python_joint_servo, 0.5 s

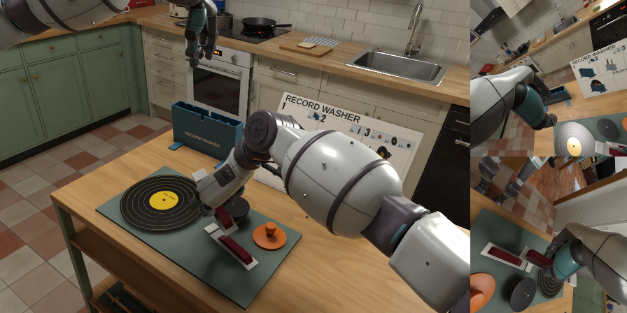R joints 92 23 -83 95 103 -67 -102, 628 153 148, 38 37 -85, -89 39 -22, 17, tips 21 40 153, 29 76 155, 6 79 154. L joints 107 54 -66 103 62 -97 59, 743 307 445, 0 0 -100, -95 -31 0, 44, tips 21 -26 153, 30 -90 155, 6 -90 154. Torso joints 529. Base. Camera 138 -236 698, 68 48 -55, 60 -80 5
right.servo_j([1.609, 0.396, -1.451, 1.662, 1.800, -1.169, -1.785])
right.gripper.move(0.017)
right.move_thumb(0.021, 0.040, 0.153)
right.move_index(0.029, 0.076, 0.155)
right.move_middle(0.006, 0.079, 0.154)
left.servo_j([1.865, 0.939, -1.153, 1.795, 1.087, -1.699, 1.025])
left.gripper.move(0.044)
left.move_thumb(0.021, -0.026, 0.153)
left.move_index(0.030, -0.090, 0.155)
left.move_middle(0.006, -0.090, 0.154)
torso.move(0.529)
base.move(0.000, 0.000, 0.000)

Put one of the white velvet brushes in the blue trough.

right.servo_j([1.447, 0.444, -1.341, 1.831, 1.130, -0.545, -1.373])
right.gripper.move(0.003)
right.move_thumb(0.024, 0.062, 0.145)
right.move_index(0.029, 0.059, 0.149)
right.move_middle(0.006, 0.072, 0.151)
left.servo_j([1.874, 0.874, -1.164, 1.770, 1.060, -1.736, 1.088])
left.gripper.move(0.043)
left.move_middle(0.006, -0.091, 0.154)
